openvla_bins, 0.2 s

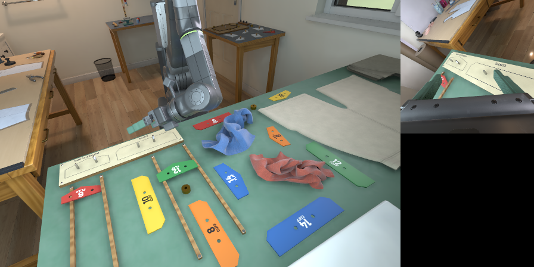R -182 -22 693, -83 35 42, 39 -18 91, 110. Base. Camera 1302, -8 -79 -61

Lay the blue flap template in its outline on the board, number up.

161 141 118 112 156 107 167 128 128 128
